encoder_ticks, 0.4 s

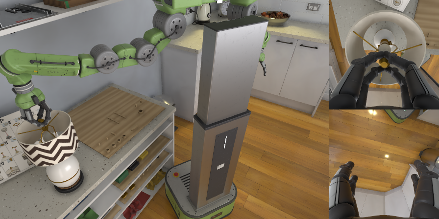R joints 66 5 5 102 62 -150 -50, 232 -541 944, 0 0 -100, 71 71 0, 126, tips 18 -74 147, 18 74 147, -18 74 147, -18 -74 147. L joints 96 55 28 26 127 139 153, 14 804 1160, 0 0 -100, 54 -84 0, 0, tips 19 4 147, 18 -6 146, -18 -4 147, -18 7 146. Torso joints 847. Base. Camera -822 634 1734, 72 -32 -61, -42 -91 -3
2802,2110,2111,3212,2749,344,1483,126,18,-74,147,18,74,147,-18,74,147,-18,-74,147,3144,2671,2362,2347,3488,3634,3789,0,19,4,147,18,-6,146,-18,-4,147,-18,7,146,847,0,0,2048

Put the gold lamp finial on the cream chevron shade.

2802,2110,2110,3212,2749,344,1483,126,18,-74,147,18,74,147,-18,74,147,-18,-74,147,3142,2661,2373,2349,3482,3641,3785,0,19,-9,140,18,14,136,-18,16,136,-18,-12,136,848,0,0,2048
